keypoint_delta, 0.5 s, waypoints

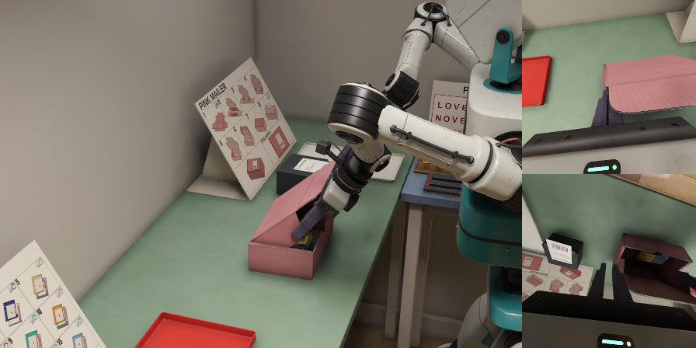R 177 804 1671, -54 83 14, -22 3 -98, 16. L 75 855 1443, -56 81 17, 28 -1 96, 2. Base. Camera 969, 0 44 90, 100 1 0

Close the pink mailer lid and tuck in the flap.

R470427514517513484538520483 L500500499499500498501500506 B500500500
